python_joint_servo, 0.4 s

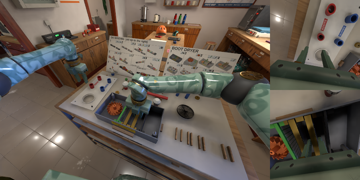R joints 97 5 -101 95 -120 95 -106, 409 43 62, -1 0 -100, -22 -98 0, 22. L joints 95 54 -85 69 123 -112 47, 562 440 122, 0 2 -100, -7 -100 -2, 44. Torso joints 314. Base. Camera 156 15 493, 71 12 -70, 17 -98 0
right.servo_j([1.699, 0.088, -1.755, 1.666, -2.097, 1.662, -1.846])
right.gripper.move(0.022)
left.servo_j([1.660, 0.947, -1.491, 1.201, 2.143, -1.954, 0.823])
left.gripper.move(0.044)
torso.move(0.314)
base.move(0.000, 0.000, 0.000)

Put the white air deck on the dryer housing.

right.servo_j([1.724, 0.093, -1.742, 1.678, -2.081, 1.679, -1.849])
left.servo_j([1.608, 0.798, -1.472, 1.013, 2.049, -1.888, 0.683])
